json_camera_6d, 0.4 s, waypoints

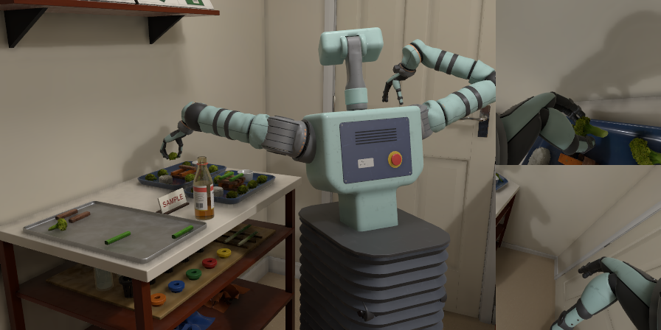R 541 -240 1827, 2 97 25, -35 -22 91, 81, tips 13 -10 103, 18 89 104, 3 90 105. L -294 -38 1912, -2 90 44, 97 -8 21, 32, tips 13 -16 104, 20 -60 106, 5 -60 105. Base. Camera 508, -2 -97 -25
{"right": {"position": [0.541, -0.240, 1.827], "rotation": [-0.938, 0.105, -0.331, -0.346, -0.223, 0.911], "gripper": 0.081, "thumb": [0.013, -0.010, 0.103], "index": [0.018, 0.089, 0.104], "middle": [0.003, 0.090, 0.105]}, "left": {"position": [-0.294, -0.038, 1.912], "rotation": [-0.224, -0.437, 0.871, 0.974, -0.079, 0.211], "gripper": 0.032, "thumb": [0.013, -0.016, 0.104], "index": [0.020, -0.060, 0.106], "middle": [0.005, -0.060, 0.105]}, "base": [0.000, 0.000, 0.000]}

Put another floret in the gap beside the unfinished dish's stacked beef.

{"right": {"position": [0.541, -0.240, 1.827], "rotation": [-0.938, 0.105, -0.331, -0.346, -0.223, 0.911], "gripper": 0.081, "thumb": [0.013, -0.010, 0.103], "index": [0.018, 0.089, 0.104], "middle": [0.003, 0.090, 0.105]}, "left": {"position": [-0.294, -0.018, 1.916], "rotation": [-0.224, -0.437, 0.871, 0.974, -0.080, 0.211], "gripper": 0.017, "thumb": [0.013, -0.020, 0.104], "index": [0.019, -0.057, 0.105], "middle": [0.005, -0.057, 0.105]}, "base": [0.000, 0.000, 0.000]}
